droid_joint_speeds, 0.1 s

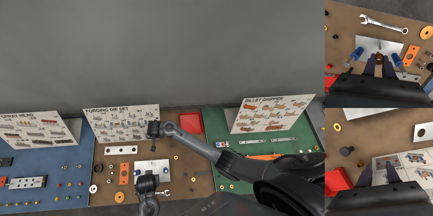R joints 2 4 -28 82 -29 -80 82, 366 -69 99, 0 0 -100, 42 91 0, 41. L joints -15 20 -61 111 46 -85 -8, 173 63 149, 0 0 -100, 42 91 0, 23. Torso joints 768. Base. Head -29 69. Camera 209 -27 996, 32 -17 -93, -48 -88 0

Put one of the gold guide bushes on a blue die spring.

[-0.28, 0.26, 0.37, 0.13, -0.15, 0.24, -0.21, 0.57, -0.15, 0.00, 0.73, 0.28, -0.16, -0.27, -0.50, 1.00, 0.000, 0.000, 0.000, 0.00, 0.00, 0.00]
